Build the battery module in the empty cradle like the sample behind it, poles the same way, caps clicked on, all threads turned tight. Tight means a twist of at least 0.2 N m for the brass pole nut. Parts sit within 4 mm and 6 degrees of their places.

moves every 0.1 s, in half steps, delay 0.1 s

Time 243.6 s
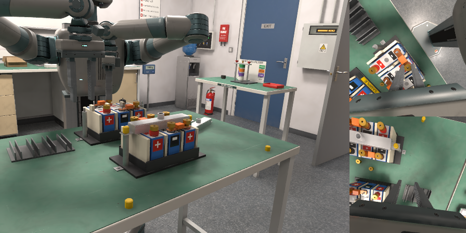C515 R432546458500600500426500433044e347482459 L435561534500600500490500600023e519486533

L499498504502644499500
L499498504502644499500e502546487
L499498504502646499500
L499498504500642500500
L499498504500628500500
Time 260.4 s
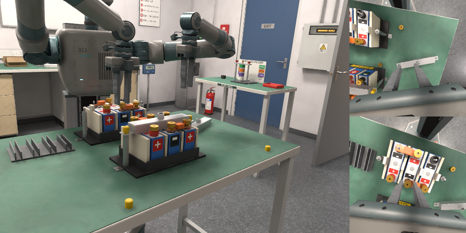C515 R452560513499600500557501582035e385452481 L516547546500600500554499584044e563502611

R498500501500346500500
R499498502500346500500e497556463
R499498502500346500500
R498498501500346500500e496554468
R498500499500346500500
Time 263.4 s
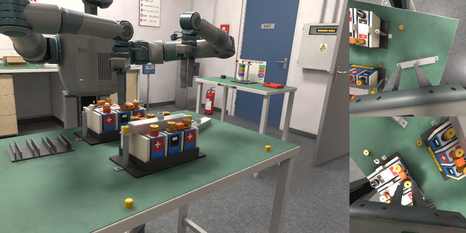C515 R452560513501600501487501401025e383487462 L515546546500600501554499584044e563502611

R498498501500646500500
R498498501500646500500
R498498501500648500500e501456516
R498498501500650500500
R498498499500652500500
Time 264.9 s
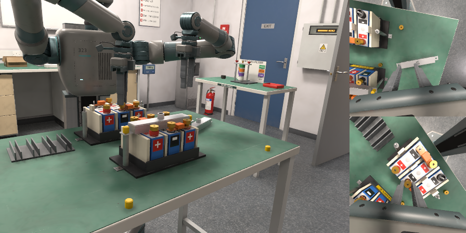C515 R452560513499600500526500597025e384457477 L516547546500600501554499584044e563502611

R496498501500654500500
R496498501498654501500
R496498501499654502500e521438569
R496498501499654502500
R496498501501652502510
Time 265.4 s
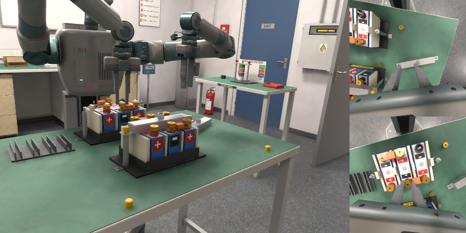C515 R452560513499600501598500520025e386444489 L516547546500600501554499584044e563502611

R496498501498592501500
R496498501498496501500
R498498501498408501500
R498498499500362500500
R497498497500350500500
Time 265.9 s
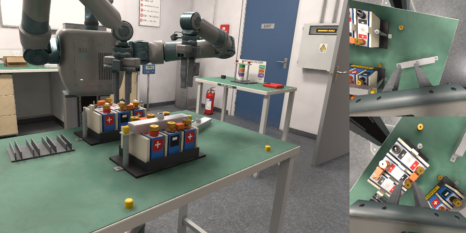C515 R452560513499600501597501478035e388439496 L516547547500600501554499584044e563502611

R498498499500348500500
R498498501500346500500e491566436
R499498502500346500500
R498500501500346500500
R496500499500346500500e494562452
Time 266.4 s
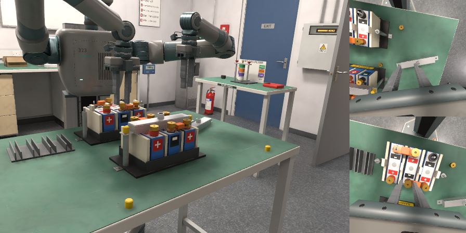C515 R452560513498600500564501577035e385452481 L516547546500600501554499584044e563502611

R496500499500346500500
R498498501500348500500
R499498502500348500500e495558464
R498498501502348499500
R498500501502346499500e495554470
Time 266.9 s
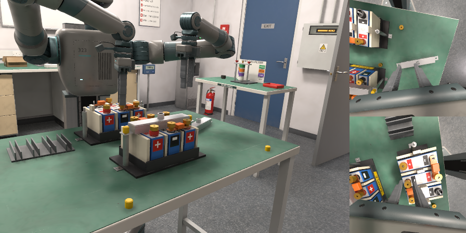C515 R452560513499600498460501592035e384464472 L515547546500600501554499584044e563502611

R498500501500346500500
R498500501500348500500
R498498501500350500500e499550477
R497498503500352500500
R497498503500352500500
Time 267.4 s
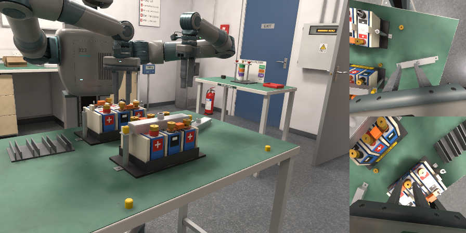C515 R452560512501600499400501505035e383475466 L516547546500600501554499584044e563502611

R497500503500354500500e501546483
R498500501500354500500
R498498501500354500500
R496498501500354500500e503540489
R496498501500354500500
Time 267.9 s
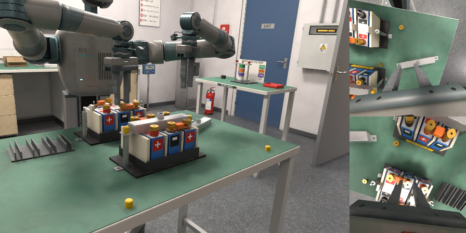C515 R452560513501600500447501416035e383485463 L516547546500600501554499584044e563502611

R496500501500354500500
R496500501499364498500e504536493
R498500501499404498500
R498498501
hold
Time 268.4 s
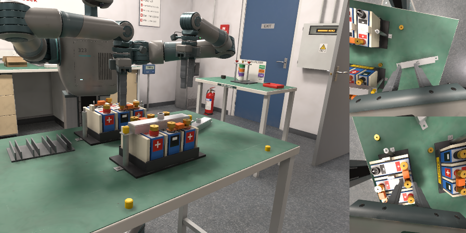C515 R452560513501600501541501409035e384492461 L516547546500600501554499584044e563502611

hold
hold
R498498501500546500465
R498498501500594500500
R498498501500632500500e496468507
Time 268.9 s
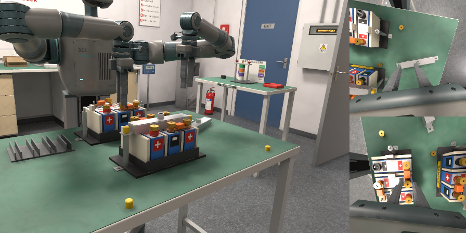C515 R452560513501600501543501410027e384492461 L516547546500600501554499584044e563502611

R498498501500644500500
R498498501500646500500e497458511
R498498501500646500500
R498498501500646500500e500458513
R498498501500646500500
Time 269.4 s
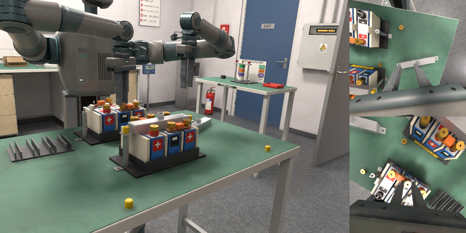C515 R452560513501600500448501415025e383485463 L515546546500600501554499584044e563502611

R498498501500646500500
R498498501500646500500e501458516
R498498501500648500500
R498498501500650500500e503450522
R498498501500652500500
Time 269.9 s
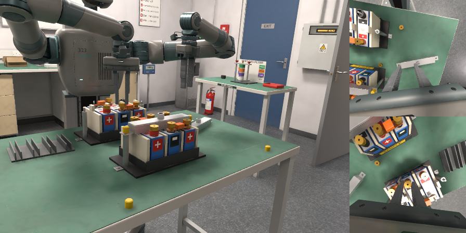C515 R452560513501600499400501503025e383476466 L515547546500600501554499584044e563502611

R496498501500654500500
R496498501500654500500e505450530
R496498501500654500500
R496498501500654500500
R496498501500654500500e509446537
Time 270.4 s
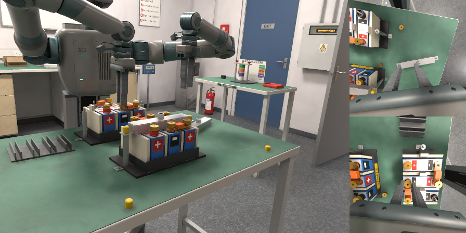C515 R452560513500600499458501591025e383465472 L516547546500600501554499584044e563502611

R496498501500654500500
R496498501501654502500
R496498501501654502500e513442548
R496498501501654502500
R496498501498654501500
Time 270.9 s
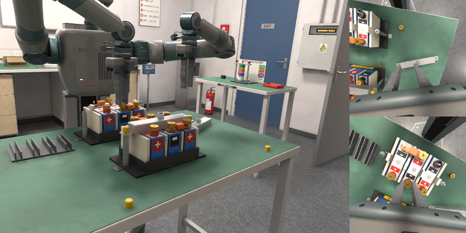C515 R452561513499600501563500578025e385453480 L516547546500600501554499584044e564502611

R496498501498654501500
R496498501499654502500
R496498501499652502500
R496498501499600502510
R496498501499506502500
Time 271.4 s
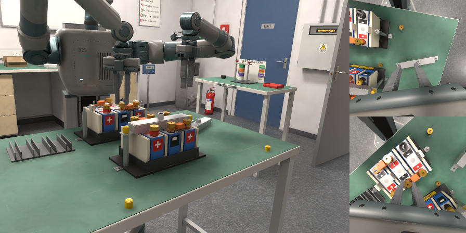C515 R452561513500600502598500478025e388440493 L516547546500600501554499584044e564502611

R498498501498416501500
R498498499500366500500e486556433
R497498497500350500500
R498498499500348500500
R498498501500346500500
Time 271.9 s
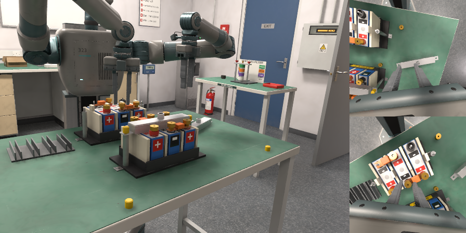C515 R452561513499600501598501519035e387445488 L515547546500600501554499584044e563502611

R498500501500346500500e493566444
R498500501500346500500
R498500501502346499500
R498498501502346499500e494560458
R498498501502346499500
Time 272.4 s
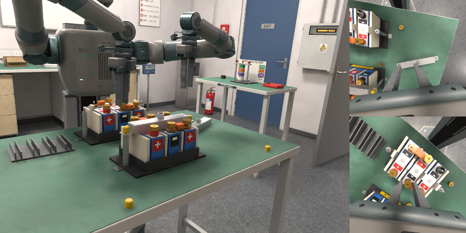C515 R452561513498600499526501596035e385458476 L516547546500600501554499584044e563502611

R496498501499348498500
R497498503499348498500e496556468
R498498501500348500500
R498500501500346500500e501552475
R498500501500348500500
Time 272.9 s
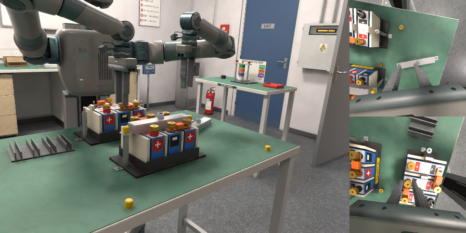C515 R452560513500600499426501567035e383470469 L516546546500600501554499584044e563502611

R498500501500350500500
R496498501500352500500e499546482
R498498501500352500500
R499498502500352500500
R497498503500354500500e502544485
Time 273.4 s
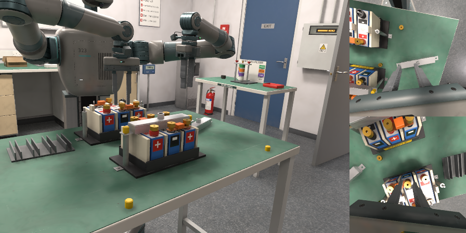C515 R452560512501600499406501465035e383480465 L516547546500600501554499584044e563502611

R497500503500354500500
R496500501500354500500e503538489
R496500501500354500500
R498498501500354500500
R498498501499362498500e506536494
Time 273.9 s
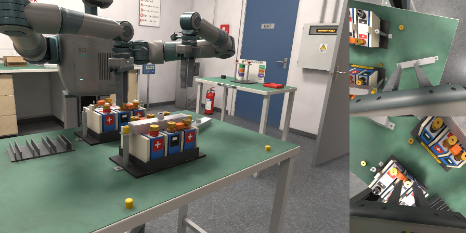C515 R452561513501600501484501401035e383488462 L516547546500600501554499584044e563502611

R498498501499400498500
hold
R496498501500480500500
hold
hold
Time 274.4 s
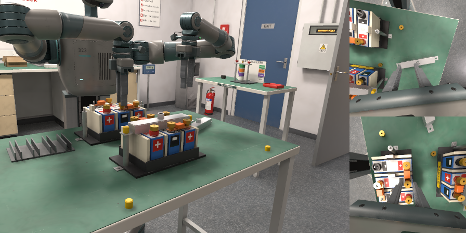C515 R452560513501600502547501412035e384493461 L516547546500600501554499584044e563502611

hold
R498498501500548500465
R498498501498596501500
R498498501498634501500e495468506
R498498501500644500500
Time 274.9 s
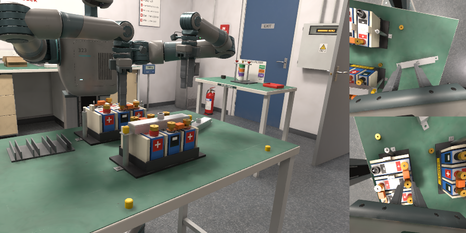C515 R452560513501600502529501404025e384492461 L516547546500600501554499584044e563502611

R498498501500646500500e495458510
R498498501500646500500
R498498501500646500500
R498498501498646501500e500458513
R498498501498648501500
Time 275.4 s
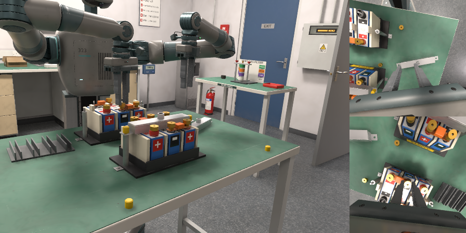C515 R452561513501600500431501427025e383484463 L515547546500600501554499584044e563502611

R498498501498648501500e503454518
R498498501500648500500
R498498501500650500500e503452522
R498498501500652500500
R496498501500654500500
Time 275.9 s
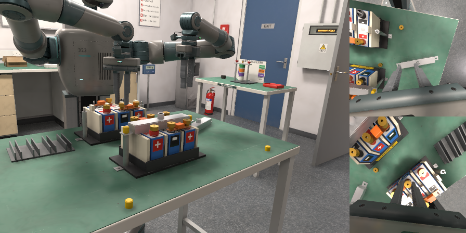C515 R452561513501600499403501525025e383475467 L515547546500600501554499584044e563502611

R496498501500654500500e506450527
R496498501500654500500
R496498501500654500500
R496498501500654500500e509448537
R496498501500654500500
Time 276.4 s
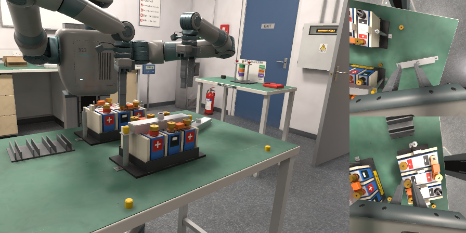C515 R452561513499600499479501598025e384464472 L516547546500600501554499584044e564502611

R496498501500654500500
R496498501500654500500e512444547
R496498501501654502500
R496498501501654502500
R496498501501654502500e518440566
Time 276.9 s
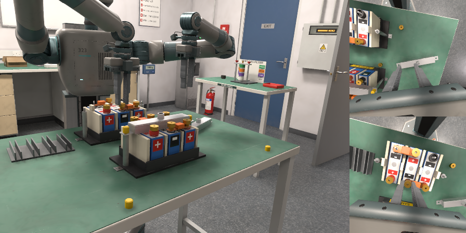C515 R452561513499600501579500562025e385452481 L516547546500600501554499584044e564502611

R496498501498654501500
R496498501499654502500
R496498501499600502510
R496498501499506502500
R498498499498416501500
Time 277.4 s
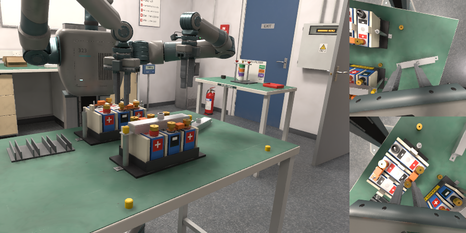C515 R452561513500600502592501461035e388439496 L516547546500600501554499584044e563502611

R498498499500364500500
R498498499500348500500
R498498501500346500500
R498498501499346498500
R498500501499346498500e492564446
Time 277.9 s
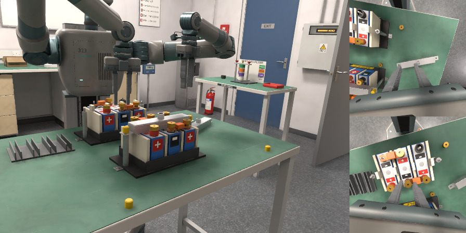C515 R452561513498600501592501540035e386449484 L515547546500600501554499584044e563502611

R496500499500346500500
R496500499500346500500
R498498501500346500500e496560459
R498498501500344500500
R498498501500344500500e498554467
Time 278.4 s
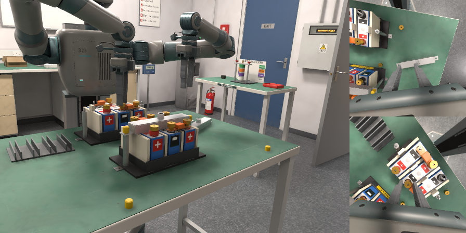C515 R452561513499600499504501600035e384462474 L516547546500600501554499584044e563502611

R498500501500344500500
R498500501500348500500
R498500501500350500500e499552475
R498498501500352500500
R497498503500352500500
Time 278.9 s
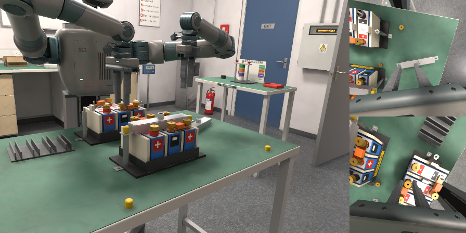C515 R452561512500600499412501548035e383473468 L516547546500600501554499584044e563502611

R497498503500352500500e499546482
R496498501500352500500
R498498501500352500500
R498500501500352500500e502542487
R498500501500352500500
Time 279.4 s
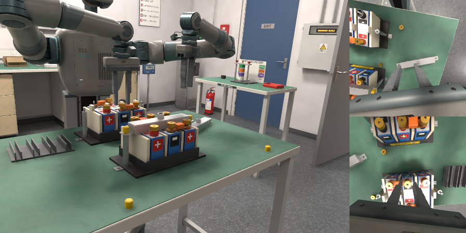C515 R452561513501600500416501446035e383482464 L516547546500600501554499584044e563502611

R497500503500352500500
R497498503500360500500
R496498501500400500500e505526494
hold
R498498501498482499500
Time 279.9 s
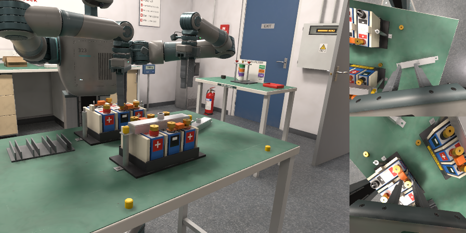C515 R452561513501600502501502400035e383491461 L516547546500600501554499584044e563502611

hold
hold
R496498501500500500500
hold
R496498501500526500465
R498498501500570500500
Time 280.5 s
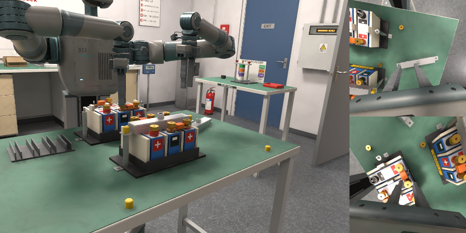C515 R452561513501600501509501400035e384490462 L516547546500600501554499584044e563502611

R498498501500612500500e498474507
R498498501500634500500
R498498501500642500500
R498498501500644500500e499464511
R498498501500646500500
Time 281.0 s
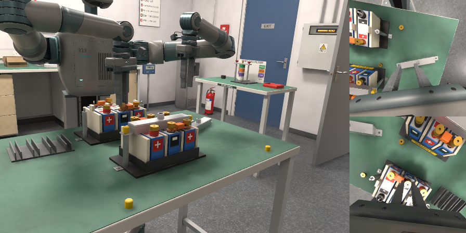C515 R452561513501600500441501419023e383485463 L515547546500600501554499584044e563502611

R498498501499646498500e498456515
R498498501499644498500
R498498501499644498500e501456518
R498498501500644500500
R498498501500644500500e502454520
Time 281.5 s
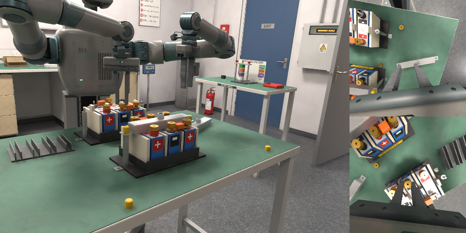C515 R452561513501600499401501510023e383477466 L515547546500600501554499584044e563502611

R498498501500646500500
R496498501500646500500
R496498501498646501500e504452526
R496498501498644501500
R496498501498644501500e506446534
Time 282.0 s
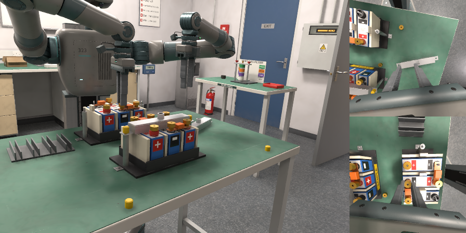C515 R452561513499600499459500591023e384467471 L516547546500600501554499584044e563502611

R496498501500644500500
R496498501500636500500
R496498501500618500500e506456534
R496498501498602501500
R496498501500500500500
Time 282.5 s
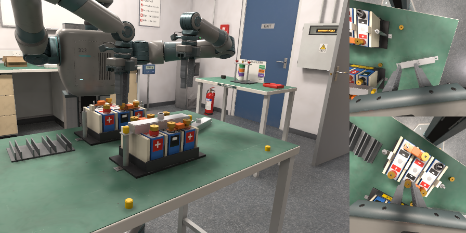C515 R452561513499600500554500584023e384457477 L516547546500600501554499584044e564502611

hold
hold
hold
R498498501
hold
